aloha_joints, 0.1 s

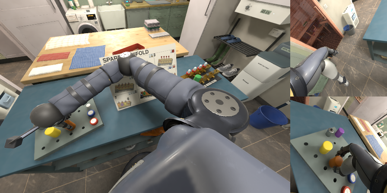R joints 84 8 -95 100 47 -83 89, 503 87 64, -1 0 -100, 99 14 -1, 31, tips 15 22 124, 24 68 126, 6 68 125, -10 40 64, -21 39 58. L joints 58 134 -56 123 96 -53 30, 297 558 239, 0 0 -100, -88 -48 0, 96, tips 15 12 123, 21 -106 124, 4 -106 125, -12 -107 122, -28 -104 102. Torso joints 681. Base. Head -45 52. Camera 103 -53 525, 43 -43 -79, -71 -70 0
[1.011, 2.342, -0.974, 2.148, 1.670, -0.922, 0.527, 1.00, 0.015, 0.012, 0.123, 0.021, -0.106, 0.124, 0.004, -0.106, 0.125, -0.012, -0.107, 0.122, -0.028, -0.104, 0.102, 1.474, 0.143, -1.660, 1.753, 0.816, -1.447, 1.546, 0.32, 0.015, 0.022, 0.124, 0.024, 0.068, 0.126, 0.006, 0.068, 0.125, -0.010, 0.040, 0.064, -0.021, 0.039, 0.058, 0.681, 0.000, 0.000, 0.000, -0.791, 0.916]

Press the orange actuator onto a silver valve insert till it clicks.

[1.012, 2.343, -0.975, 2.149, 1.671, -0.921, 0.527, 1.00, 0.015, 0.012, 0.123, 0.021, -0.106, 0.124, 0.004, -0.106, 0.125, -0.012, -0.107, 0.122, -0.028, -0.104, 0.102, 1.497, 0.142, -1.666, 1.757, 0.836, -1.444, 1.553, 0.16, 0.020, 0.063, 0.107, 0.021, 0.049, 0.119, 0.005, 0.049, 0.117, -0.010, 0.040, 0.061, -0.020, 0.039, 0.055, 0.681, 0.000, 0.000, 0.000, -0.791, 0.916]
